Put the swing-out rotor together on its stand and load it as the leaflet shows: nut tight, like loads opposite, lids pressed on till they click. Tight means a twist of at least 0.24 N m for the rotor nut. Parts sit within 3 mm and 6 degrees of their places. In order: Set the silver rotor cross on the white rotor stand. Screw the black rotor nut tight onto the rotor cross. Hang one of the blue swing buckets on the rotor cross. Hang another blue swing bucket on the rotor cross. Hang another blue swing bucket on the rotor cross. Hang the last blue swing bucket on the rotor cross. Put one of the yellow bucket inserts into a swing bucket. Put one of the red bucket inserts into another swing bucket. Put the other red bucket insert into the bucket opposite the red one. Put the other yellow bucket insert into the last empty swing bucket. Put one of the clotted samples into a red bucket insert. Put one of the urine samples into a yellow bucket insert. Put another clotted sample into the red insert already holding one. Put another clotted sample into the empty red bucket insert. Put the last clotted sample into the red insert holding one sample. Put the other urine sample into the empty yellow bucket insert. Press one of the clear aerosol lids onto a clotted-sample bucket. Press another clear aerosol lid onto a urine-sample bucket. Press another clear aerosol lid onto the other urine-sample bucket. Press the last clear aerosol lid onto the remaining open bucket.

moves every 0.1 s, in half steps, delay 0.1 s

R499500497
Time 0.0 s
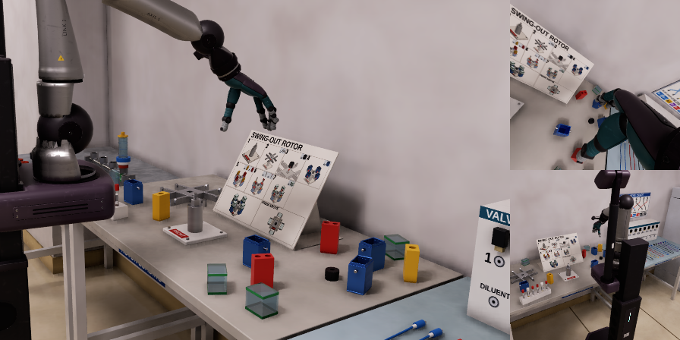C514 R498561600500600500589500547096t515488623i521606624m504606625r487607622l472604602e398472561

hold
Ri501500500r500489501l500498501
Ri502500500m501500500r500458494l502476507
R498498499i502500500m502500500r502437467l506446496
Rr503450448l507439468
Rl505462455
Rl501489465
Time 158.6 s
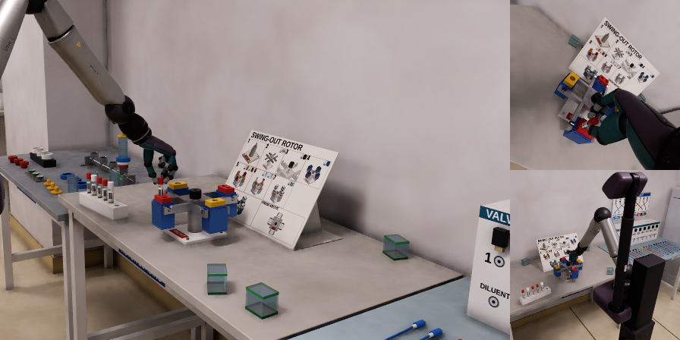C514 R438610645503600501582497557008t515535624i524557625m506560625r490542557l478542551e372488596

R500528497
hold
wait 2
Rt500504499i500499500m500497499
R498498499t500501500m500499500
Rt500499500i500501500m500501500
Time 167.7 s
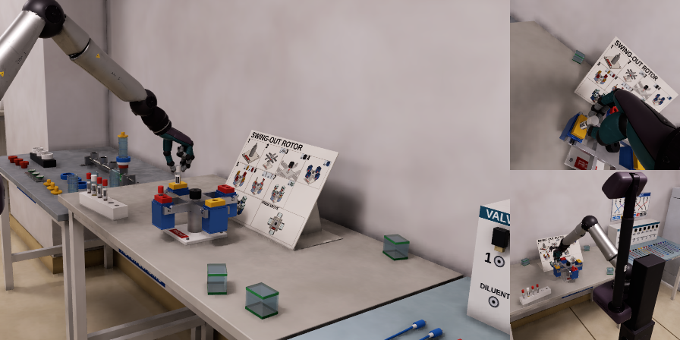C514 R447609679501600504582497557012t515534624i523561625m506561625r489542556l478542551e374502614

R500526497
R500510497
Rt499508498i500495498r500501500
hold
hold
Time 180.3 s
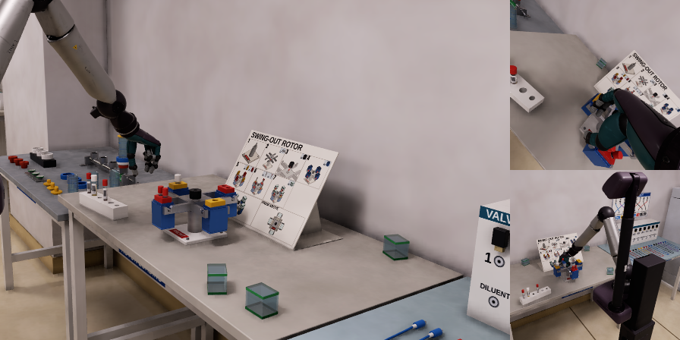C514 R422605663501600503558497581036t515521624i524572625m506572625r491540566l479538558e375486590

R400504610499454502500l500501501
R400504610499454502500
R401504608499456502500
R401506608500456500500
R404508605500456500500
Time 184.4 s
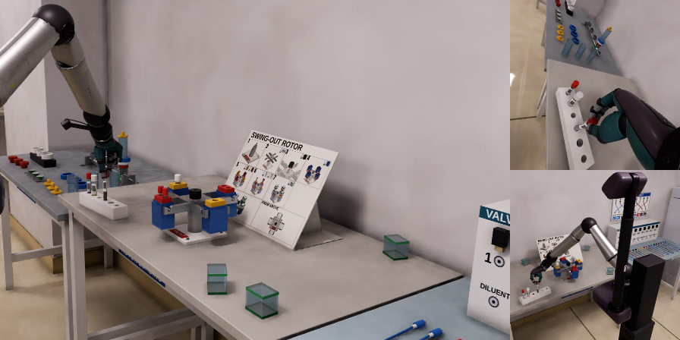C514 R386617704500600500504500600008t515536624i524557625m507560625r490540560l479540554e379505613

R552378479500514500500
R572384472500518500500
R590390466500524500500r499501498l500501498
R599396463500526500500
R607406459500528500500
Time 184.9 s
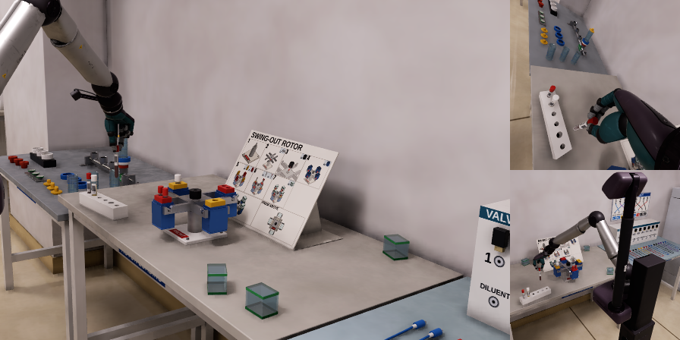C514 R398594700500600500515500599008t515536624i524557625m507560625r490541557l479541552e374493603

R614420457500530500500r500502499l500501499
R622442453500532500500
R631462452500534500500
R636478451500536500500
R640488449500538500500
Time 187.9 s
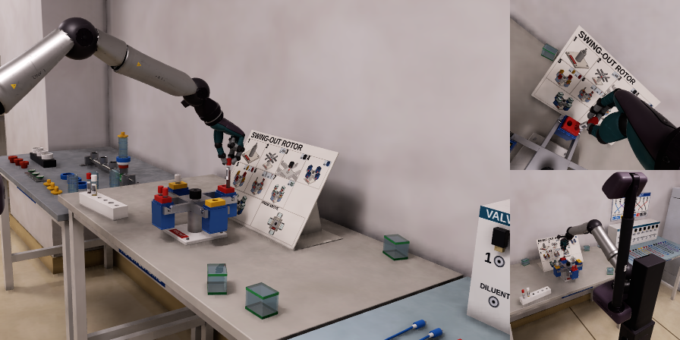C514 R485599670503600500582498558007t515536624i524557626m506560625r490543555l478542550e395512605

R498576499
R497568498
R497546498
R497526498
R500510497
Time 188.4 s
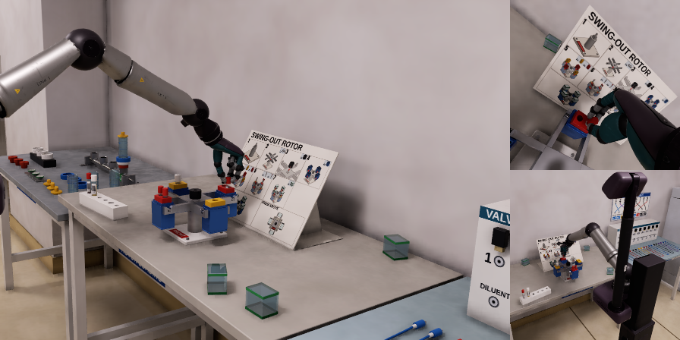C514 R485613670503600500582498558007t515536624i524557626m506560625r490543555l478542550e398519608

R500504497
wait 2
Rt500508498m500495498
R500498497t500503499i500499499m500498499
R498496499t500499500i500501500m500501500
R498494499t500497500i500504500m500503500
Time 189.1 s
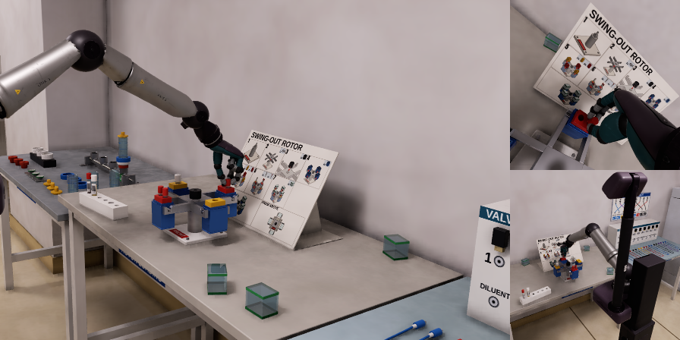C514 R485613670503600500582498558008t515535624i524557625m506560625r490543555l478542550e398519608

R498490499t500495500i500505500m500505500
R497482498t500486500i500514500m500514500r500498504l500498504
R490466500500498500500t500488500m500510500l500499503
R478450506500496500500t500492500r500498507l501498505
R451448520500492500500t500498500r500500504l501499502
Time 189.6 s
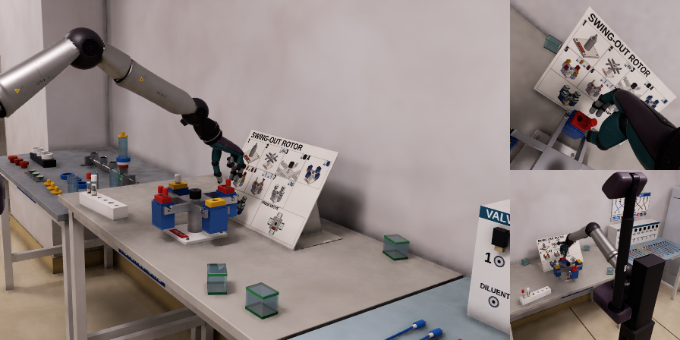C514 R484610671503600500581498558035t515522624i524571625m506573625r490541559l478541553e398518608

R424456532502488501500m501499500r500500502
R397474544500484503500r500500502l500500502
R380486551499482502500
R370494556499480502500r500500502
R366498558500478500500r500500502l500500502
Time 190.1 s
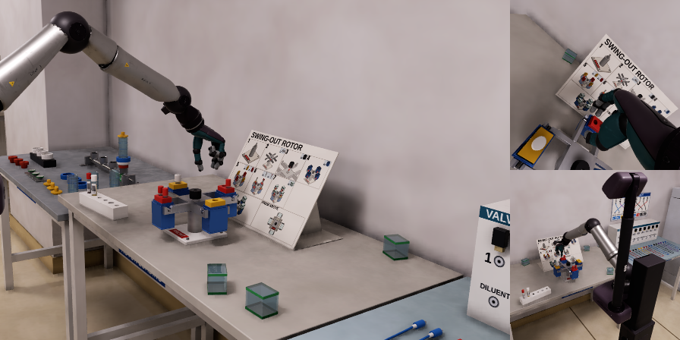C514 R467604678502600500576498565036t515521624i524573625m507572625r490541564l478540557e390509608

R365500557502478501500
R365500557502478501500
R365500557500478503500l501500501
R365500557499478502500
R366500558499480502500
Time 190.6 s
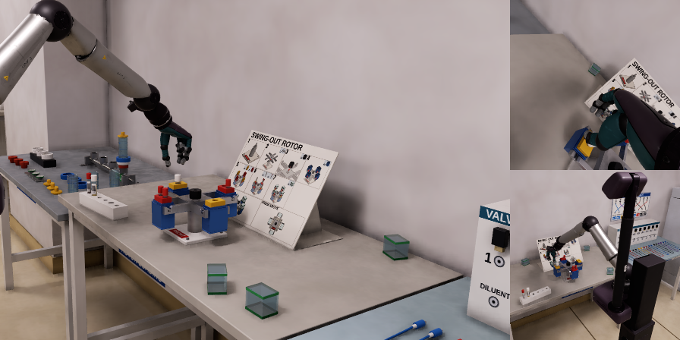C514 R441604690502600500565499576036t515521624i524573625m507572625r490541566l479539559e378502611

R366500558499480502500
R366500558500480503500
R365500557502478501500
R365500557502478501500
R365500557500478500500
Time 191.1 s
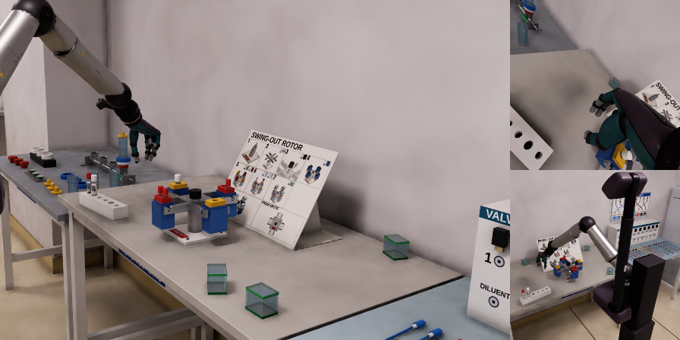C514 R414605702501600500554499584036t515521624i524573625m507572625r490541566l479539559e366500616

R366500558499478502500
R364500559499478502500
R365500557500478503500
R365500557502480501500
R373506553502480501500
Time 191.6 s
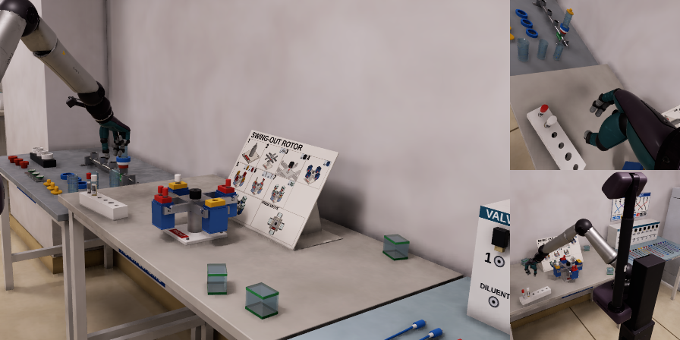C514 R388605714500600500541500591036t515521624i524573625m507572625r490541566l479539559e355501620

R385514550500482500500
R411528537500486500500
R438540525500490500500
R465540513
R484532505
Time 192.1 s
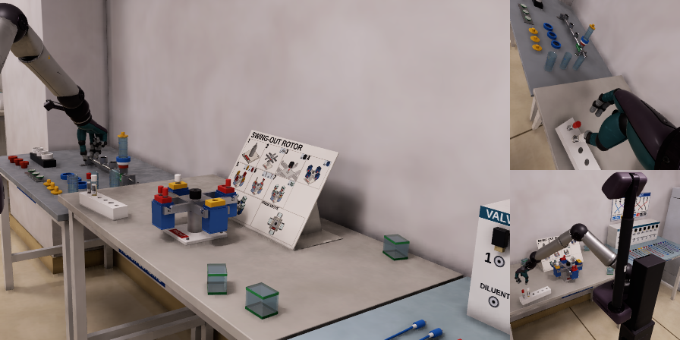C514 R369610723500600500531500595036t515521624i524573625m507572625r490541566l479539559e346505626

R494518501
hold
hold
hold
hold
R500514497t500503500i499498500m500499500
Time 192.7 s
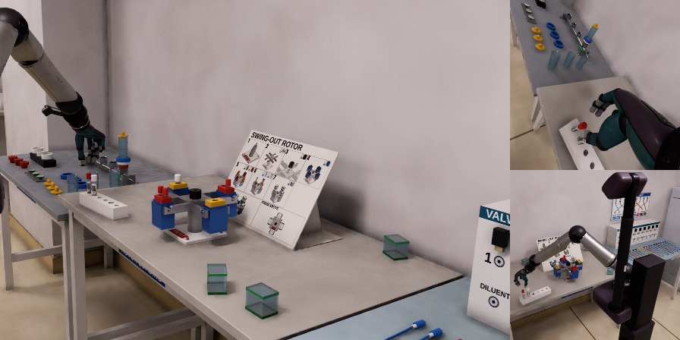C514 R367613724500600500530500595036t515521624i524573625m507572625r490541566l479539559e345508628

R500530497t501515497i499492498m499493498r500500499l500500499
R498550496t500504500i500498500m500498500r500499500l500499500
R500560497t501515496i499492498m500492498r500500499l500500499
R499554494t500496501i500500501m500500501r500500501l500500501
R500536497t501507498i500496499m500496499r500500499l500500499
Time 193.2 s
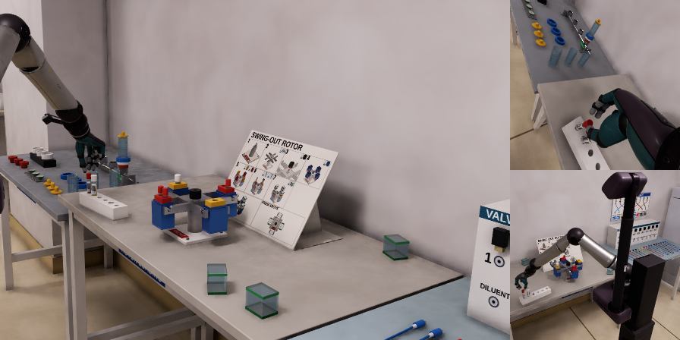C514 R367621724500600500530500595016t515534622i523565624m506565624r490540565l479539559e345511630

R500518497t499492502i501502501m500502501r500500501l500500501
R500506497
R500502497m500502501
Rt500497501
hold
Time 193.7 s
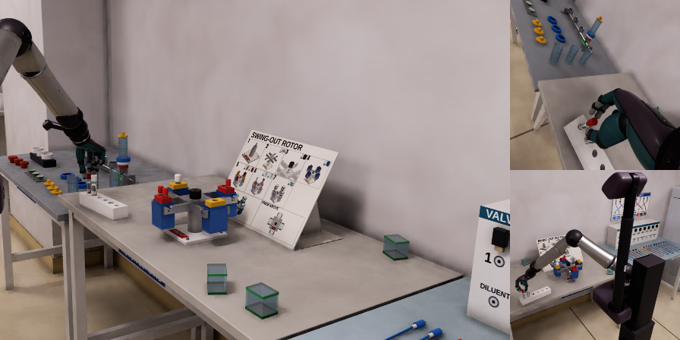C514 R367625724500600500530500595025t515527624i524567625m506567625r490540566l479539560e346514632

hold
hold
Rt500509500i500492500m500492500
R500500497t500504499i500499500m500499500
Rt501508498i499497499m500497499r500500498l500500498
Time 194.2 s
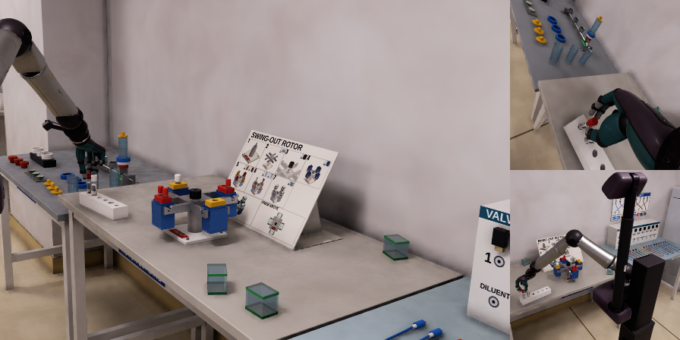C514 R367625724500600500530500595018t515530625i524563625m506563625r490540566l479539560e346514632

R500502497t500504500i500495500m500495500r500499500l501500500
R500502497t500502501i500496501m500496501
Rt500498501i500496501m500499501r500500501l500500501
R500502497t500501499i500500499m500499499
R500500497t501506498i499498499m500497499r500501498l500500499
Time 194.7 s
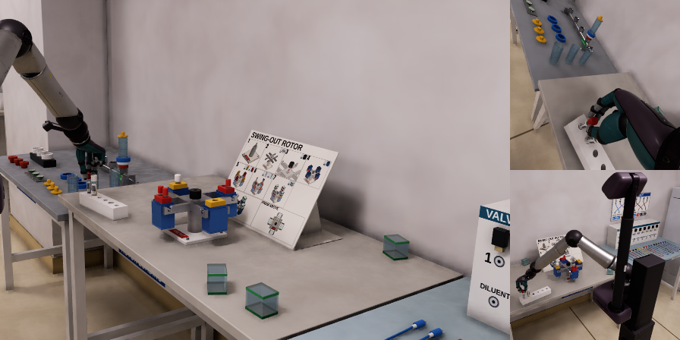C514 R367626724500600500530500595012t515533625i524559626m506561626r490540566l479539560e346514632

R500488497m500497499r500500497l501500497
R500470497t500506499i499497499m500497499
R500440497r500500497l501500497
R500410497t500507498i500495498m499495498r500500497
R500380497i500496499r500500497l500500498
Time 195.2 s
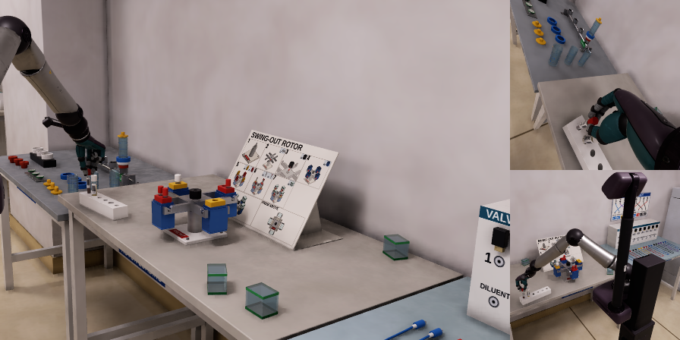C514 R367621724500600500530500595010t515535624i523559625m507560625r490540562l479539556e346512631

R501362496t500508498r500500497l500500498
R505354494l500500498e492436448
R512358491500502500500r500501497l500501498
R535380481500506500500l500501498
R559410470500510500500i499496499m500495498
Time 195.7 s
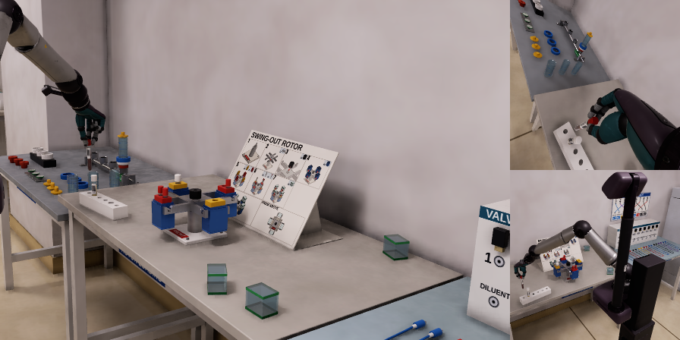C514 R369595723500600500531500595008t515535624i524558625m506559625r491540558l479540553e344500622

R594446457500514500500t501508497r499501499l500501499
R617472447500518500500t501509497m500494498l500501499
R632488440500522500500i499495499r499501499
R639494438500524500500t500510497r500501499l500501499
R640496436500524500500i499495498r500502499
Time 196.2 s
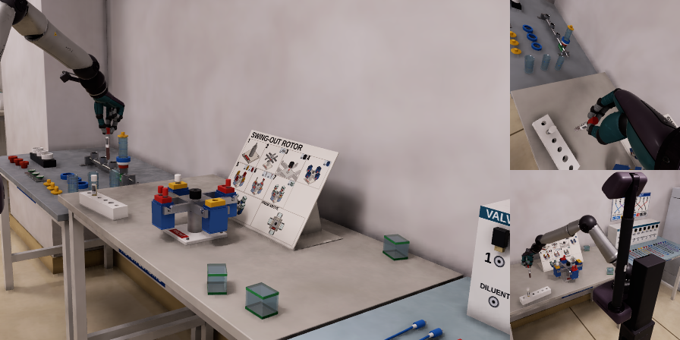C514 R388586715500600500541500591008t515535624i524558625m506559625r490542556l478541551e350494615

R643498436500524500500m500494497
R643498436500522500500
R643500436500524500500
R641498435500524500500t501511497
R641498435500524500500
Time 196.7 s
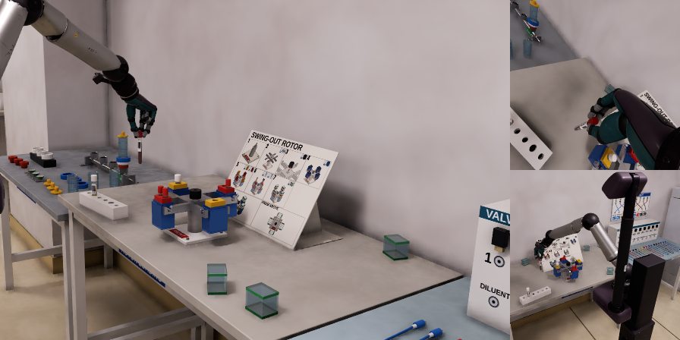C514 R417586703500600500555500583008t515535624i523557625m506559625r490543556l478542551e361494611

R641498435500524500500
R643498436500522500500
R641500435500522500500
R643498436501524498500
R641500435501524498500
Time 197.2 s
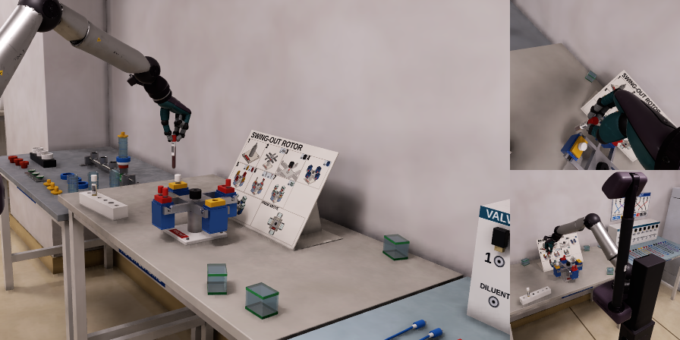C514 R445586691499600500568500574008t515535624i523557625m506559625r490543556l478542551e373497609

R641498435501524498500
R640500436500524500500
R633504439500522500500
R614516447500518500500
R589526457501514498500
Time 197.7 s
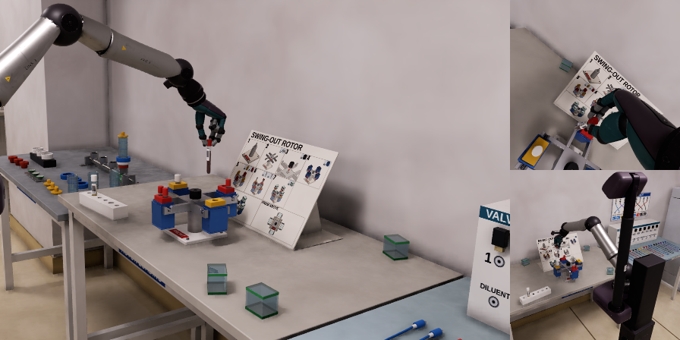C514 R472586679499600500579500562008t515535624i524557625m506559625r490543556l478542551e385505608

R556532473501510498500
R531528483
R513520493
hold
hold
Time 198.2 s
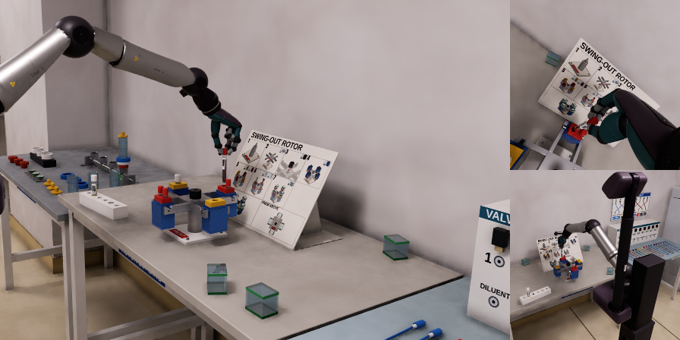C514 R482592675500600500582500557008t515535624i524557625m506559625r490543556l478542551e392511608

hold
hold
R495502496
R494506495503500500500
R494514495
R495524496
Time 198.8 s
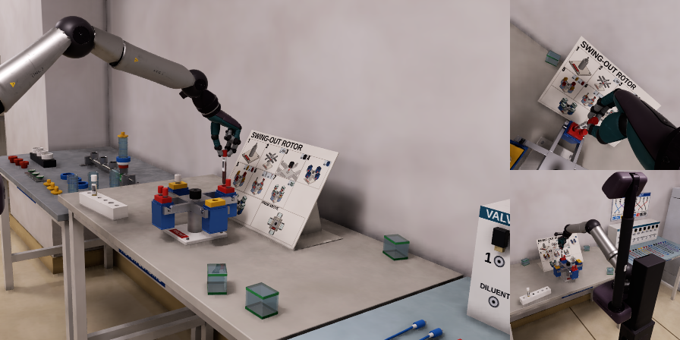C514 R482593675500600501582500557008t515535624i524557625m506559625r490543556l478542551e393512608

R497542498
R498560499
R500574497
R500580497
R498576496
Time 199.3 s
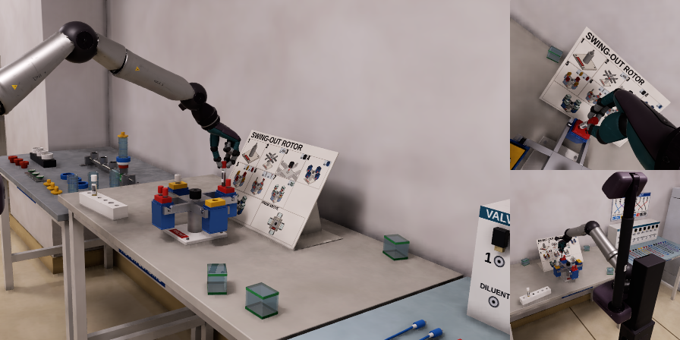C514 R482603675500600501582499557008t515535624i524557625m506559625r490543556l478542551e394514609

R497562498
R497542498
R497524498
hold
hold
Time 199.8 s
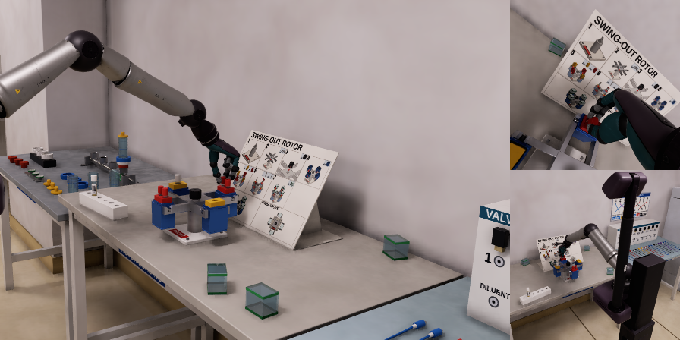C514 R481614675500600502582499557008t515535624i524557625m506559625r490543556l478542551e397520610

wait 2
Rt500505499i500498500m500497499
R500496497t501500500i500500501m500499500
Rt500498500i500502500m500502500
R500494497t500496500i500504500m500504500
R500490497t500490500i501512500m500511500r500499502l500499501
R498484499t500486500i500516500m500516500r500496504l501497503
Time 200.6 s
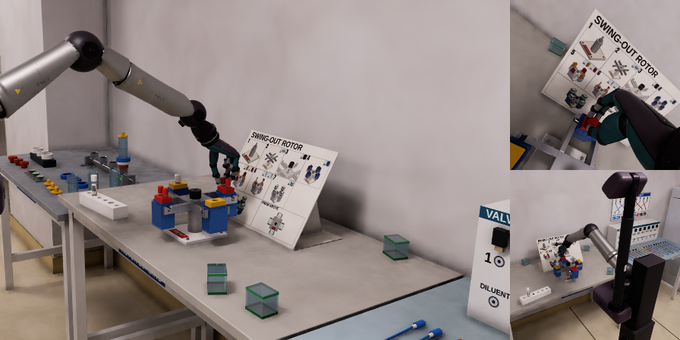C514 R481613675500600502582499557015t515532624i524561626m506562625r490543556l478542551e397520610

R492466501t500489500i500512500m500511500r500499505l500499504
R478450506r500499503l500499503
R452448516500498500500i500501500r500501505l501499505
R422456526500496500500m500499500
R395474538l501500504
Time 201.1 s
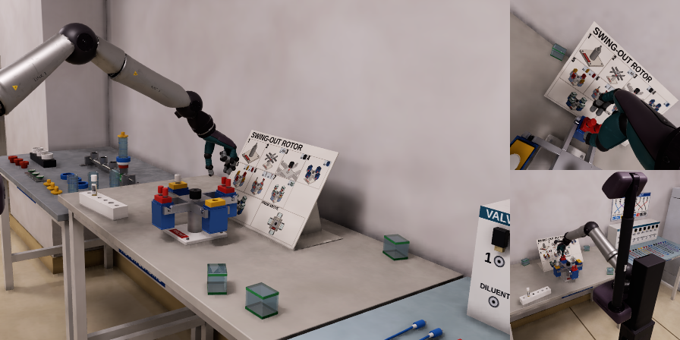C514 R477606677500600502582499558041t515519625i524575626m506575625r490541563l479539557e393515610

R379486545500496500500r500500502
R369496548500496500500e408466540
R366498548500496500500r500499501e405470541
R364500549500496500500r500499501
R364500549500496500500
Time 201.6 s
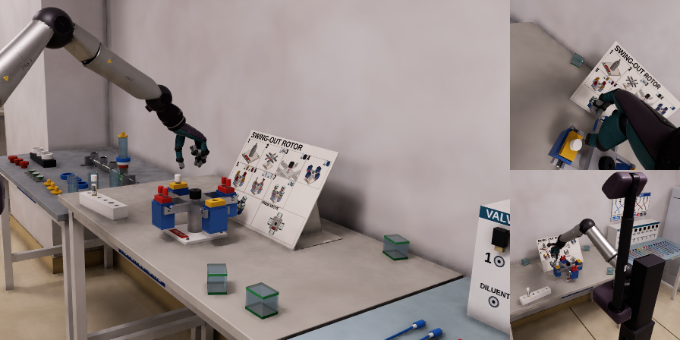C514 R453604686500600502580499560040t515519625i524574626m506574625r490541566l479539560e378507616

R364500549497494500500
R364500549
R362500550499494502500
R362500550500496500500
R364500552500496500500
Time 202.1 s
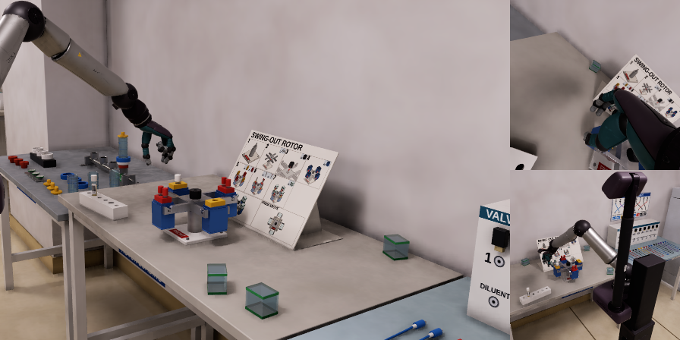C514 R426605696500600501578499563040t515519625i524574626m506574625r490540566l479539560e358503622

R364500549500496500500
R364500552500494500500
R364500549
R364502549498494499500
R365502550
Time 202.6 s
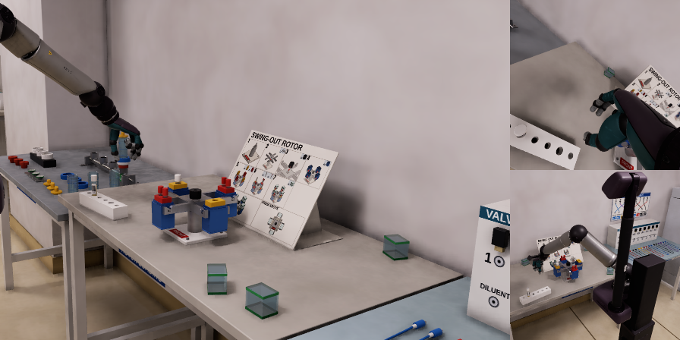C514 R400605707500600501576499565040t515519625i524574626m506574625r490540566l479539560e338504626

R372508548500496500500
R383514543500496500500
R408530530
R436538521
R464540510
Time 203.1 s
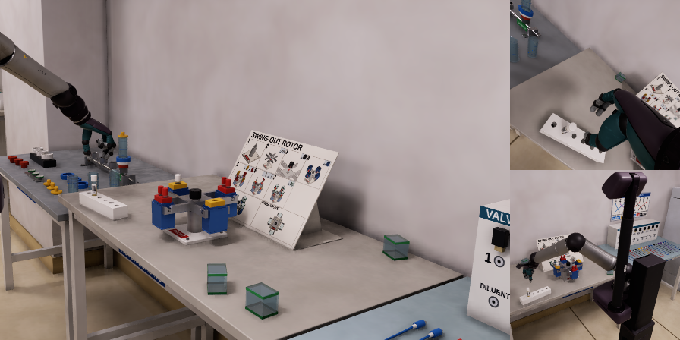C514 R377608716501600500574499567040t515519625i524574626m506574625r490540566l479539560e322510628

R482532504
R493518499
hold
R500502497500498500500
hold
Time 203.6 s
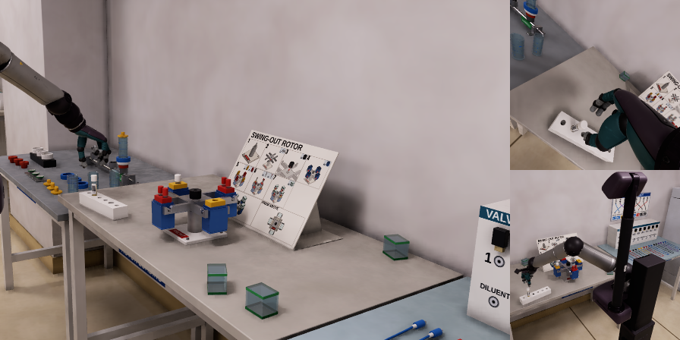C514 R374614717500600500574499567040t515519625i524574626m506574625r490540566l479539560e319514630

hold
hold
R498512499t500506500i500494500m500495500
R500528500t501509499i499495499m500496499r500500499l500500499
R501548498499500502500t500505500i500496500m500496500r499500500l500499500
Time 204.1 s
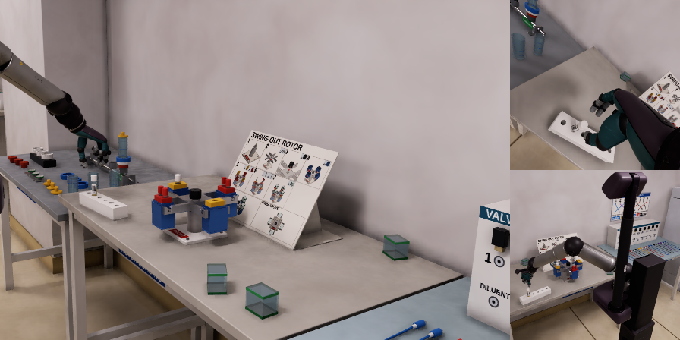C514 R374615717500600500574500568035t515522625i524571626m506571625r490540566l479539560e319514630

R501558498t501511498i499494499m500494499r500500499l500500499
R501552496t500499500i500501500m501500500r500500501l500500501
R500536497i500501500m500501500
Rt499495501
hold
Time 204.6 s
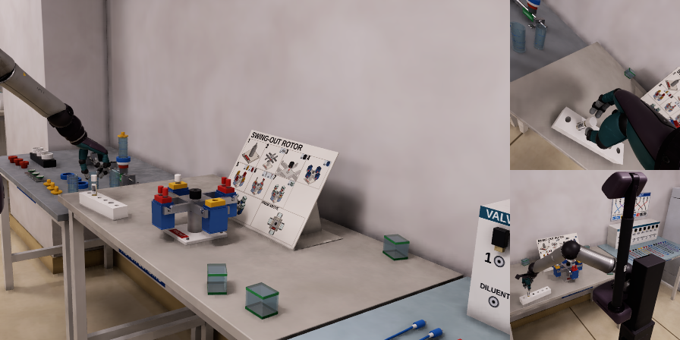C514 R374624717500600499574501568028t515526624i523569625m506569625r490540566l479539560e320520633

hold
hold
hold
R500500497t500506500i500489500m500489500
hold
R500502497t500506500i500495500m500495500
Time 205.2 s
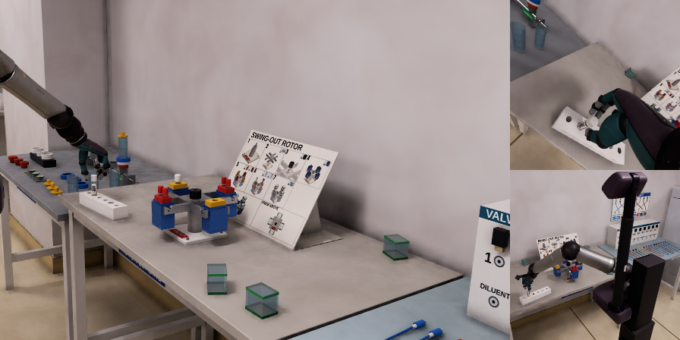C514 R374625717500600500574500568021t515528624i524564626m506564625r490540567l479539560e320520634

Rt500504500i500497500m500497500
R500502497t500502499m500499499r500500499l500500499
Rt500505498i499495499m500496498r500500498l500500498
R500502497t501510497i499494498m500494498r500500497l501500497
R500500497i499495498m500495498r500500497
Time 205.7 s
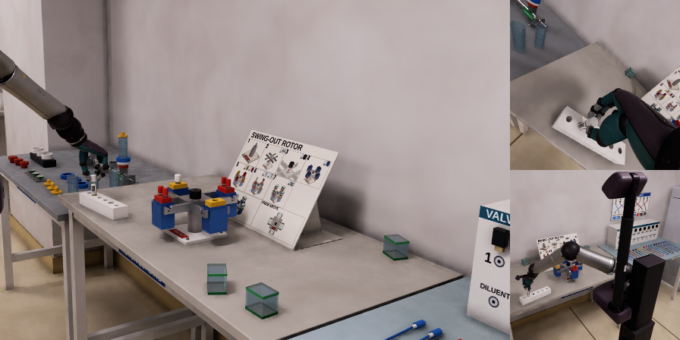C514 R374625717500600500574500568013t515531624i524559625m506559625r490540565l479539558e320521634

R500490497t501511497i499495498m500495498r500500497l501501497
R500474497r500500497
R500442497r500500497l500500498
R501412496r500500497l500500498
R502384494
R507370491500502500500r500501497l500501498
